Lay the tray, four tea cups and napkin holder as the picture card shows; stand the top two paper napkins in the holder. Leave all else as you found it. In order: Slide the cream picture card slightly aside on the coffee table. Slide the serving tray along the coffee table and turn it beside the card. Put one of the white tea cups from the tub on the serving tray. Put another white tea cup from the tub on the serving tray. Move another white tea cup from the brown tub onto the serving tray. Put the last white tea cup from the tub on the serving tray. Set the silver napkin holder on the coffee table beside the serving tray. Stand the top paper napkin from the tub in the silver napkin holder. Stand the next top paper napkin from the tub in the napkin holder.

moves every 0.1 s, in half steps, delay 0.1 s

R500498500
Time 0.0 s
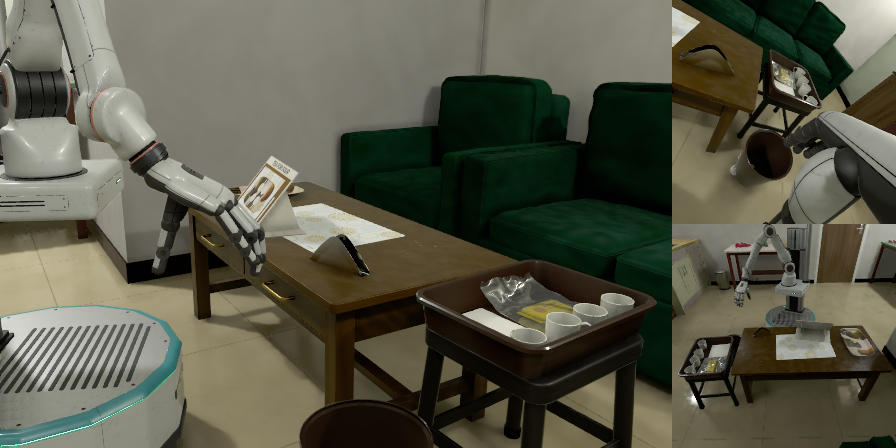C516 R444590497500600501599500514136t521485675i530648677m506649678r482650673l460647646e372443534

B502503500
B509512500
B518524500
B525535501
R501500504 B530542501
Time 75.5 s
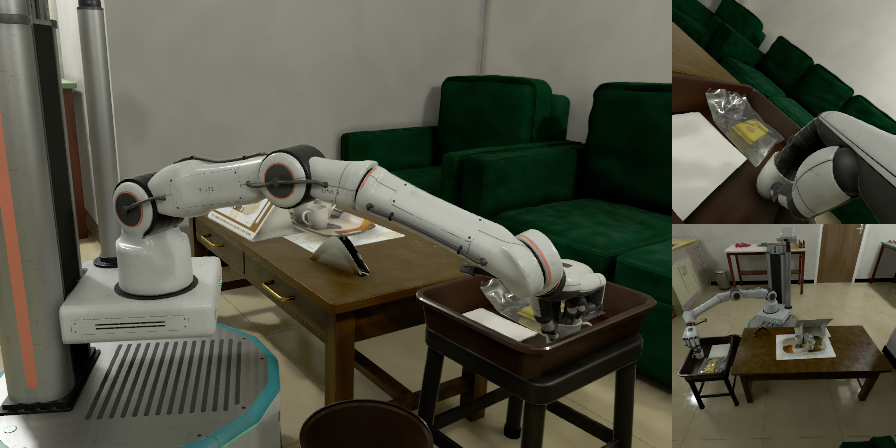C516 R603622506524593529560462571004t522553676i534580677m509577678r486557587l470557578e482552507

R492402512r500501496l500501497
R485394525500498500500
R470426548500496500500i498494497r500501496l500501497
R456470569499494502500
R449490586500492500500
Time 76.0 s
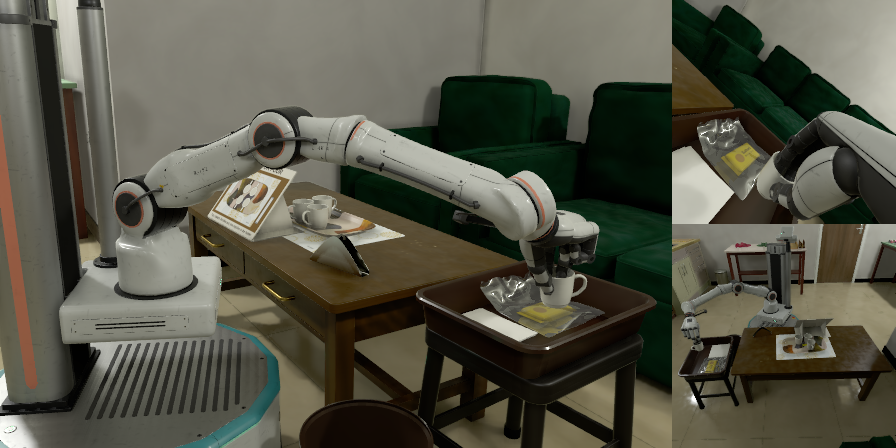C516 R598602513524593529559462572004t521553676i533579677m508577677r486558581l469558573e477536511

R442490596500490500500i499493498m500492497r499502499l500501499
R433492608501490502500
R429492615501490502500
R431492614499488502500r500502499
R431492614500488500500
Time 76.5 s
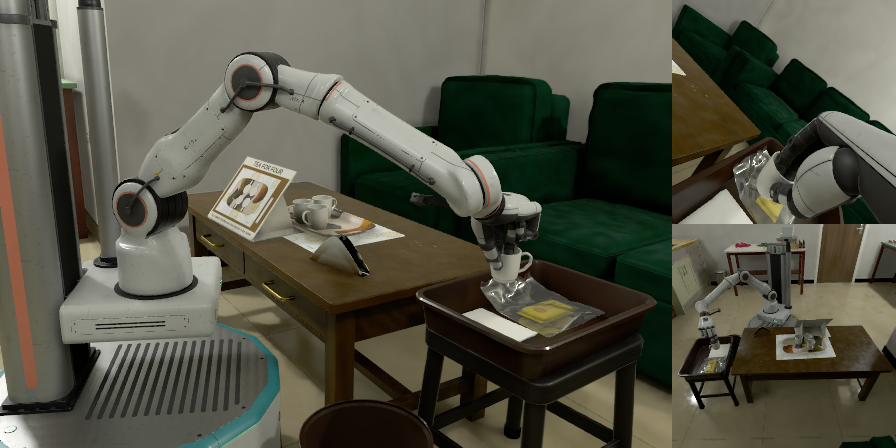C516 R581600541522593531553462576004t521553676i533579678m509577678r486560580l469560572e466513524

R431492614502488501500
R428492617501488502500
R430492616501490502500
R431492614501490502500
R431492614502488501500
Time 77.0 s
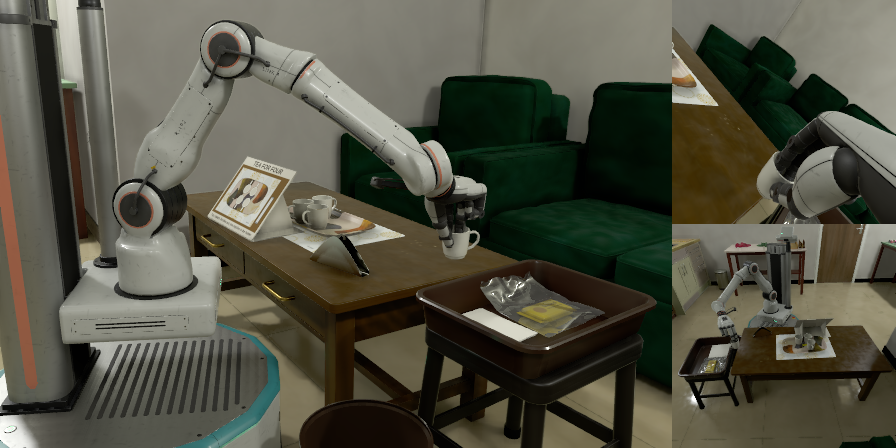C516 R561598573519593532545463581004t521553676i533579678m509577678r486561579l469560572e452500537

R430490616502488501500
R431490614502490501500
R431490614502490501500
R429492613502488501500
R429492613502488501500
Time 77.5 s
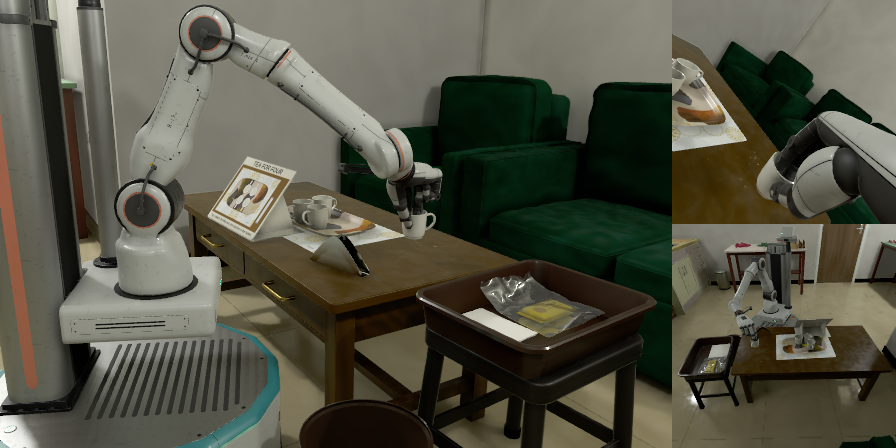C516 R542597605515593534537463585004t521553676i533579678m509577678r486561579l469560572e440493547

R432490612502490501500
R431490614502490501500
R431490614504490501500
R431490614504490501500
R432490612502490499500
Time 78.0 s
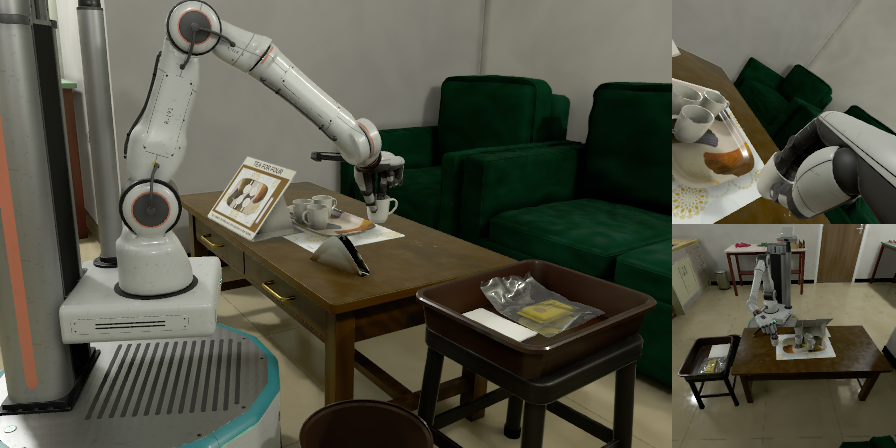C516 R523595636512593535530463588004t521553676i533579678m509577678r486561579l469560572e430490554

R429490615502490499500
R431492614502490501500
R433494614504490501500
R438508603504490499500
R461542566
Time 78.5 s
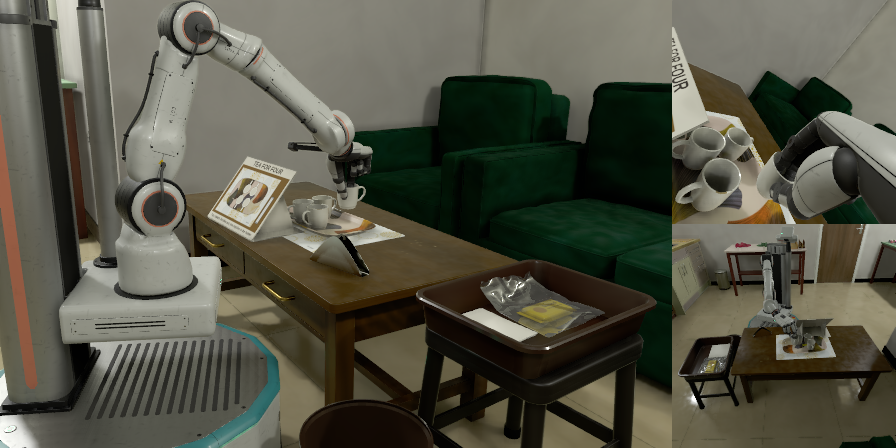C516 R504595667508593535521464591004t521553676i533579678m509577678r486561579l469560572e427490561

R484568529502496501500
R496568507
R502544501504500499500
R502520499
hold
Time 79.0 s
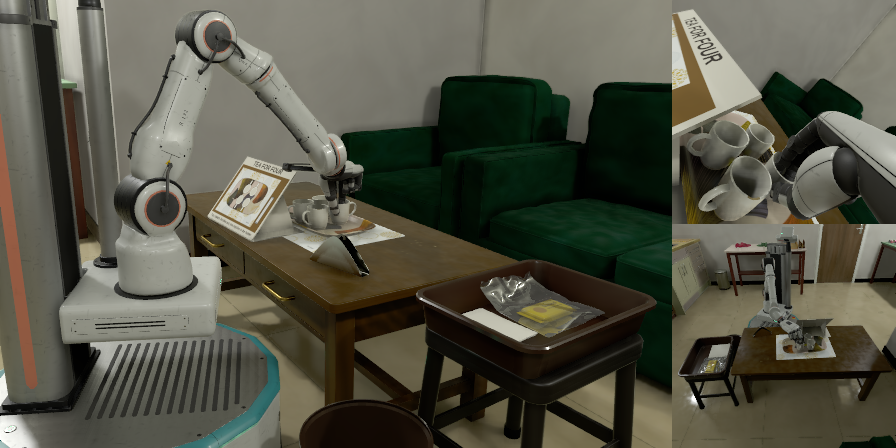C516 R500609673508593536519463591004t521553676i533579678m509577678r486561579l469560572e433494569

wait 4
R499498498
hold
hold
Rt501516495i499494498
Rt500507498i500497499m500496498
Rt500499500i500501500m500501500
hold
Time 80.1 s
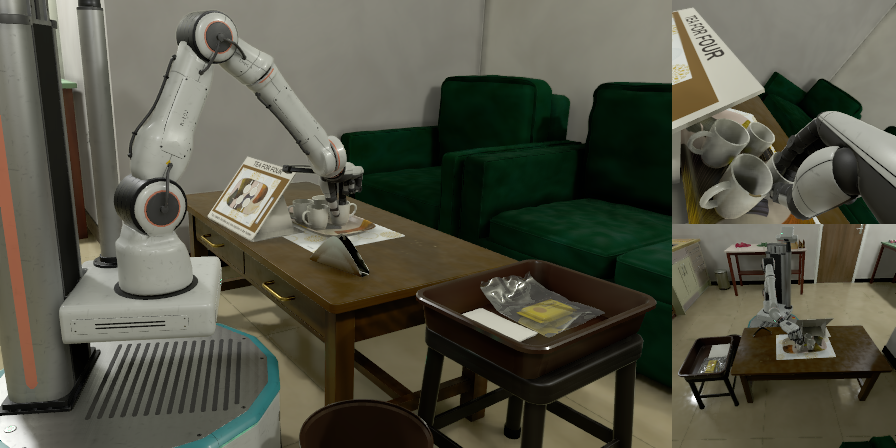C516 R500609673508593537519462591005t521552677i533580678m509577678r486561579l469560572e434494569

Rt500499500i500502500m500501500
Rt500498500i500502500m500502500
Rt500497500i500503500m500503500
Rt500492500i500509500m500511499r500499502l500499502
Rt500494500i500507500r500497509l501497508
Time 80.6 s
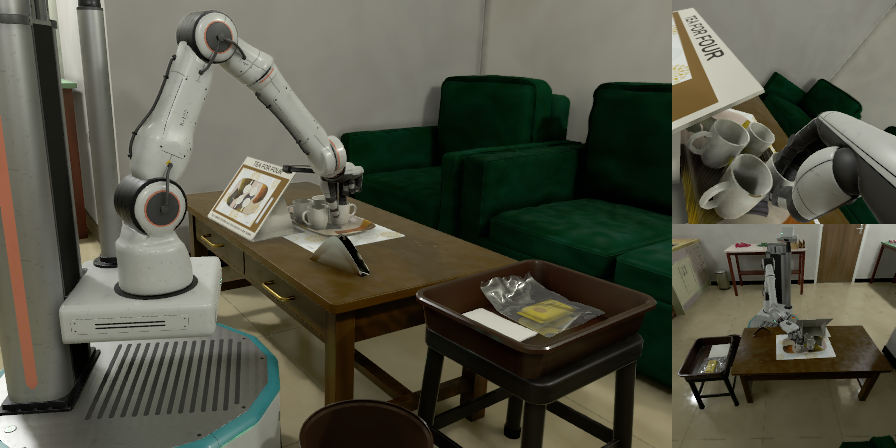C516 R500609673508593537519462591012t521549677i533583678m509581678r486561579l469559572e434494569

Rm500506500r500498506l501498505
Rr500496506l501498508
Rr500497505l501499506
Rl501499505
Rr500500503
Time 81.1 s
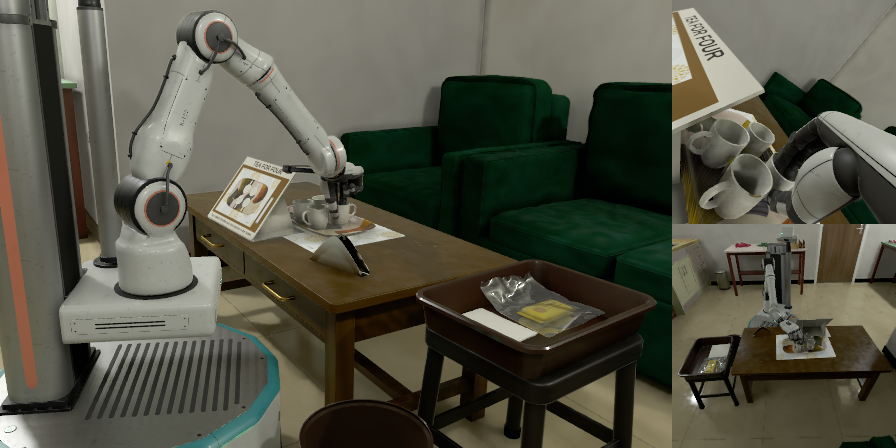C516 R500609673508593537519462591025t521544677i533590678m509590678r486556590l469556583e434494569

Rr500501502
Rt500499500m500501500r500501502
R501480498t500494500i500506500m500506500r500501502
R501450498t500488500i500512500m500512500
R500434471498506501500t500486500i500514500m500514500
R501438430491514504500
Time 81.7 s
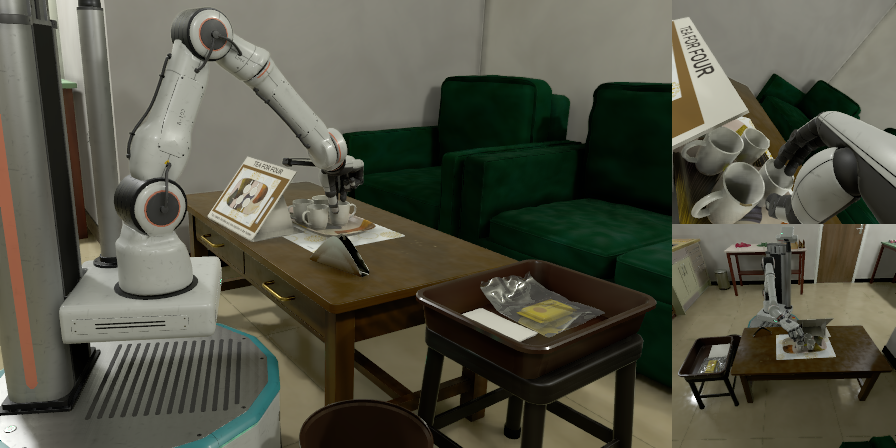C516 R500603672508593537519462591043t521535677i533599678m509599678r486557594l470555584e432493567

R502454397486518504500
R503472378484522504500
R503486370484524506500
R503490370483524508500
R503490368481524509500
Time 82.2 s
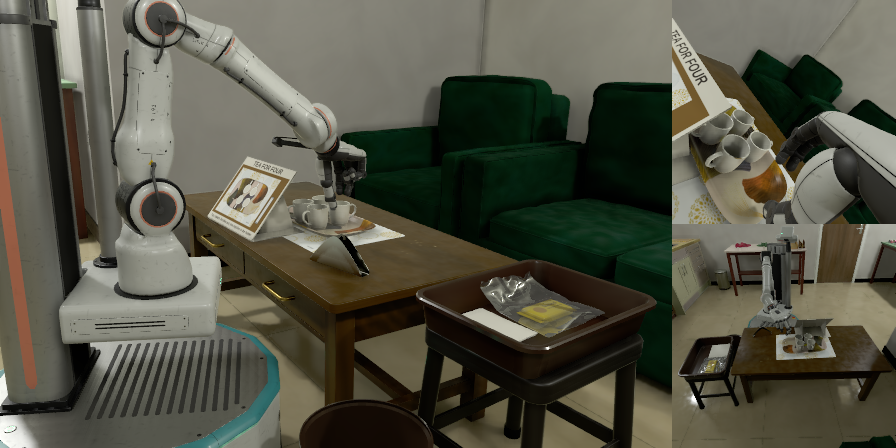C516 R501594642510597524538474589056t521528677i533605678m509606678r486557594l470555584e413487551

R503490368481524509500
R505490371481524509500
R505490371481524509500
R505494369482524512500
R506500375482522512500
